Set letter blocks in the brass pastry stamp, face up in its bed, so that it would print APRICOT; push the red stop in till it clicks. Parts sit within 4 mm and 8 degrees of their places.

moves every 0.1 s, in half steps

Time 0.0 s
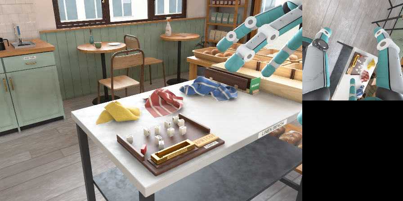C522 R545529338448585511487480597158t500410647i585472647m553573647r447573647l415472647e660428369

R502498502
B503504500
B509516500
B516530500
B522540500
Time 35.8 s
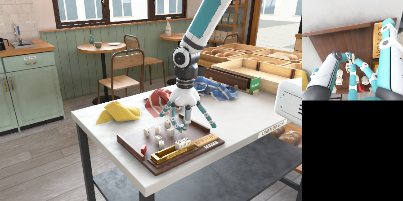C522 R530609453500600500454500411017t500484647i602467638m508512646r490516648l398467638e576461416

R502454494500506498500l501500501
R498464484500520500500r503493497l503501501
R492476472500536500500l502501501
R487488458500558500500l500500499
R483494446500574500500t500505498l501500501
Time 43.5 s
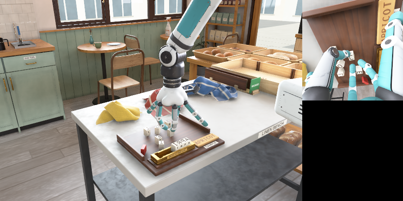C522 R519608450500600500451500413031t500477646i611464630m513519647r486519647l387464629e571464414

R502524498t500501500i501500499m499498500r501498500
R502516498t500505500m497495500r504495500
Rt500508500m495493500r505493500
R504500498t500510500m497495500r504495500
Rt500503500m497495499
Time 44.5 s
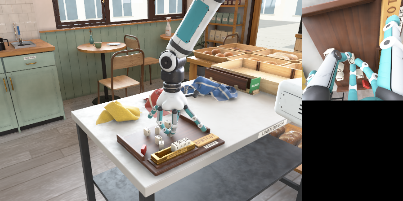C522 R519611450500600500451500413017t500483647i607465634m509511646r490515648l392465633e569467415

Ri498500501m499499499l505502504
R502496498i496501503r502494497l505502504
R502482498i497501502l505502504
R502464498i496501503l505501504
R504454498500502500500
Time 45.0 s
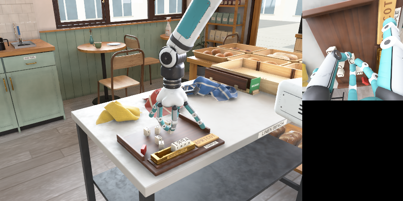C522 R519607450500600500451500413017t500483647i603467638m508511645r490515647l399467639e571465414

R502452494500506500500
R500462484500520500500
R500476472500536500500
R497490458500556500500m499500500l499500499
R495496448500572502500
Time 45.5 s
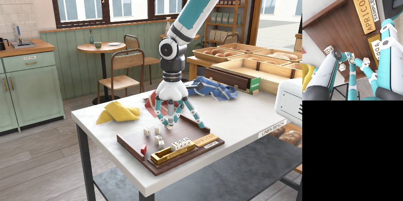C522 R518600443500600500425500434017t500483647i601467639m508511645r490515647l401467640e573459409

R495498440502582502500
R495496438502584500500l501501501
R495498438500584500500
R495498438500586500500
R495498438500586500500
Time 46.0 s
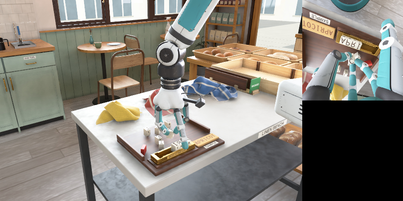C522 R516600427500600502400500506017t500483647i601467639m508511646r490515648l401468640e571456401

R495498440500580500500r502493497l500500499
R497500450500568500500
R497502462500554500500
R500508478500534500500
R502514488500516500500
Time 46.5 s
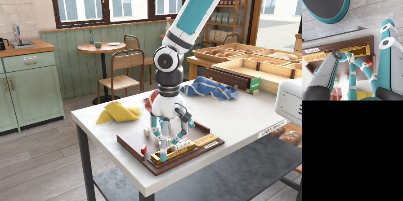C522 R514602416501600502415500552017t500483647i601467639m508511646r489515648l401468639e569455395

R502514496
R502512498
hold
hold
hold
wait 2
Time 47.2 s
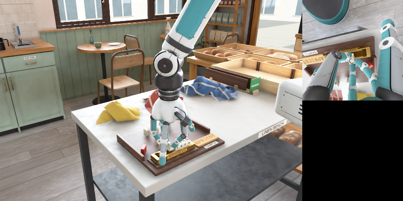C522 R514604416501600502415500553017t500483647i601467639m508511646r489515648l401468639e568457395

R504500500500502502500
R506504504498502502500
R508506504498502502500
R506506502498500502500
R502504500
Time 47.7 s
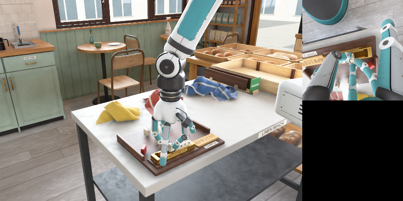C522 R515605417500600500416500554017t500483647i601467639m508511646r489515648l401468639e568457396

R500502502
R500500502
R500500502
R500502502
R502506500
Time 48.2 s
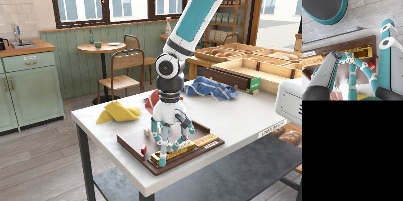C522 R515606417500600500416500554017t500483647i601467639m508511646r489515647l401468639e567458397

R504506500
R504506500
R504504500
R504502500
R504502500
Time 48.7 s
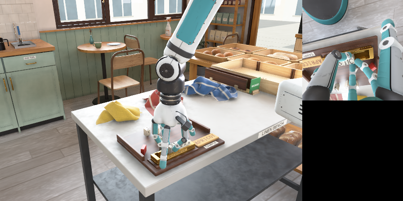C522 R515608418500600500416500554017t500482647i601467639m508511646r489515647l401468639e567459397

R504500500
hold
hold
Rr503495498l501500501
R502496498t500502499r501498499l500500501
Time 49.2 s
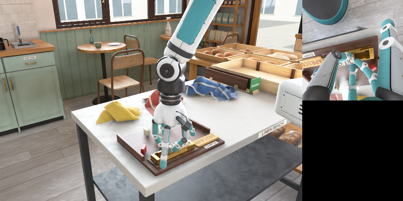C522 R515608418500600500416500554017t500483647i601467639m508511646r489515647l401468639e567459397

Rt500499500r499500500l500500499
Rm500501500l500500499
R504498500t500499500m501501500r499500500l500500499
Rt500499500m501502500r500501500l499500500
Rt500498499m502502500r499502499
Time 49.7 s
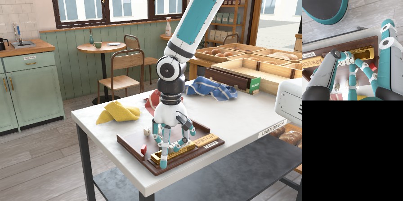C522 R515608418500600500416500554020t500481647i601467639m508512645r488516648l401468639e567459397

Rt500497499m503503500r498503499
Rt500498500i503499498m503504501l497499498
R502494498i507498495r499501500l492497494
R502484498i508498493m502503501l491497493
R502476500r501499500l492497494
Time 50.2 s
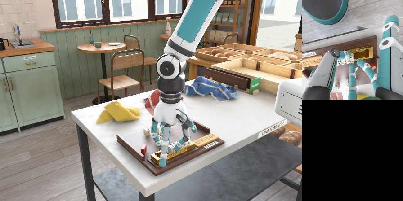C522 R515606418500600500416500554027t500478647i607465635m512517646r486518647l393466634e567458397

R502472504500494500500i504499497l495498496
R500476508500484500500t500499499i503499498m501502500r500501499l496498497
R498486518500466500500m501502500l497499497
R494494530500448500500t500499500i504499497r499501500
R493498542500430500500i504498496
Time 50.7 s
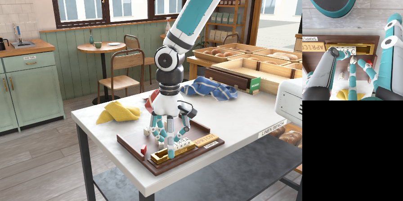C522 R514602423500600500403500526030t500477646i610464632m513519647r486519646l388464630e569457398

R491498548500420500500
R493498550500414500500i503499497
R493498550500412500500
R491498550500412502500
R491498552502412502500
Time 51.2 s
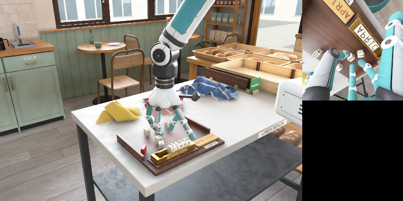C522 R511603437499600499414499449030t500477647i611464631m513519647r486519647l388464629e569461405

R491498550502412500500
R491498550500412500500
R491498550500414500500
R493496550502416500500
R493498544502422500500
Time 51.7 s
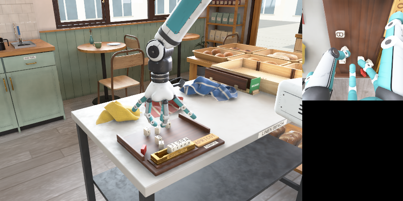C522 R509603450500600500477500403030t500477647i612464630m513519647r486519647l388464629e568466412

R495498536500436502500
R496498524500456502500
R500496514500474500500
R502496504502488500500
R502498500
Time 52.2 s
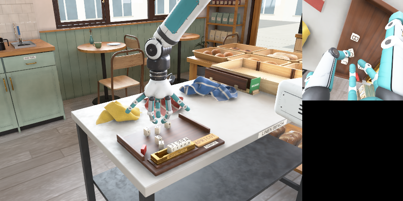C522 R508602455500600500506500400030t500477647i612464630m513519647r486519647l388464629e568468414

hold
hold
hold
R502504500
R502512498500502500500
R502522498
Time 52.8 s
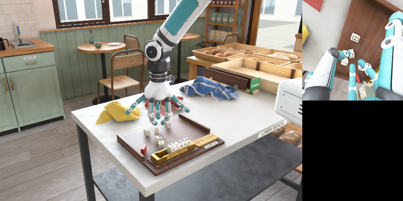C522 R507605455500600500505500400030t500477647i612464630m513519647r486519647l388464629e568469415

R502528498
R502528498
R502524498t500502500i501500499m499499500r501498500
R502516500t500506500m497496500r504496500
R502508500t500509500m495493500r505493500
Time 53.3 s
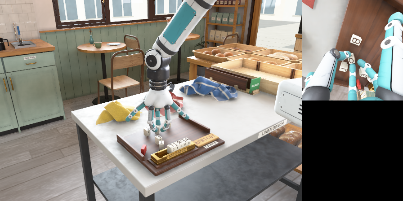C522 R507611455500600500505500400025t500480647i611464631m512517647r488517647l388464629e565474416

Rt500506500i502499498m494491500r504496500
Rt500501500m497495500r501499500
Rt500503498m500499499r502497498
Rt500507497i500500499m499499498r503494497l501500501
Ri497501502l502501502
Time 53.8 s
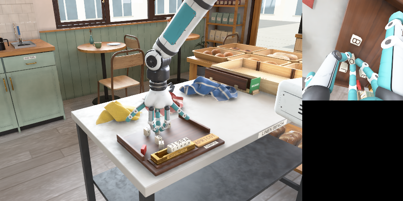C522 R507612455500600500505500400017t500484647i610464631m509512646r489516648l388464629e565474416

Rt500506498i496501503l503501503
Ri498501502l504501504
Rl505501504
R502496498l506502505
R502482498i501500499l506502505
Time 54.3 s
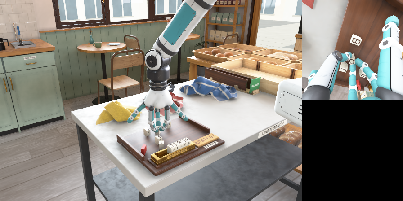C522 R507611455500600500505500400017t500484648i606466635m509512646r489516648l394466635e565474416

R504464498
R504452498500502500500l504501503
R504452496500508500500i498500501
R504464484500524500500i497501502
R504476472500542500500
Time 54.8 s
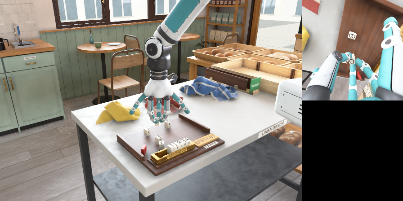C522 R508602454500600500497500400017t500484648i604466636m509512646r489516648l399467638e568467413

R505488456500564502500t500505497i496501502
R507494446500580502500i496501502m498499499r503493497l501501501
R509498440500588500500i497501502l502501501
R509498438500590500500i498501502
R507498440500592500500
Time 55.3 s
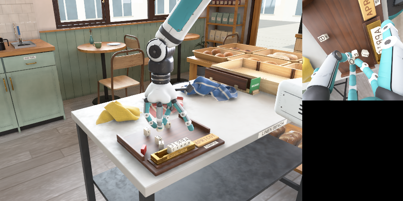C522 R509600440500600501432500427017t500484647i600468639m508512646r489516648l401468640e569461406

R509498440500592500500
R509498440500592500500
R509498438500592502500
R507496438500592500500
R507496440500592500500
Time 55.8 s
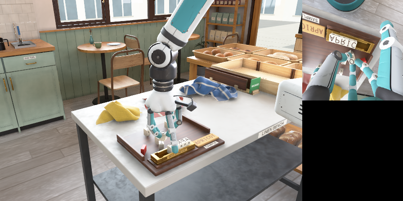C522 R510600422501600502401500511017t500484647i599468640m508512646r489516648l401468640e569457398

R507500448500582500500
R507502456500566500500
R506506470500544500500
R504512486500524500500
R504516494
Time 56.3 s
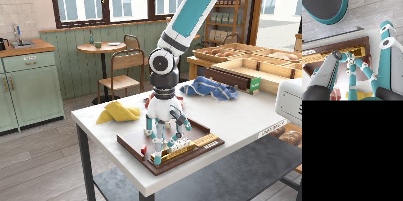C522 R511603414501600502415500553017t500484647i599468640m508512646r489516648l401468640e568457394

R502512498
R502506500m499499499r504493496l501500501
hold
hold
R502498498
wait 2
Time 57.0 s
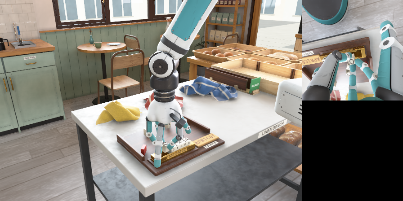C522 R511604414501600502415500553017t500484647i599468640m508512646r489516648l402468640e566458394

R502498500500502500500
R504502500502502498500
R506506498504504494500
R506506498506504494500
R504504500
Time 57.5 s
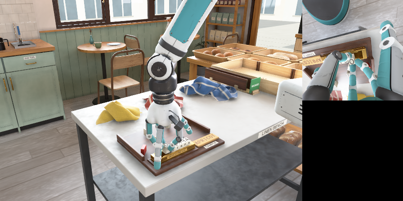C522 R511605414504600503417502555017t500484647i599468640m508512646r489516648l402468640e565459393

R502502502
R502502504
R500502502
hold
R502502500
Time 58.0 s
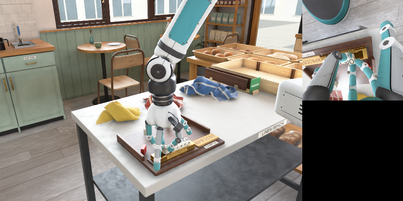C522 R511606415505600504417502555017t500484647i599468640m508512646r489516648l402468641e564460394

R504506500
R504506500
R504504498
R504504498
R504502500
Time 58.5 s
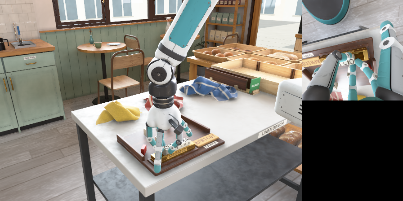C522 R512608415505600504417502555017t500484647i599468640m508512646r489516648l402468641e564461394

R504500502
Rr505493496
hold
Rm500500501
Rt500504498i501499499m500501501r504493497l499500499
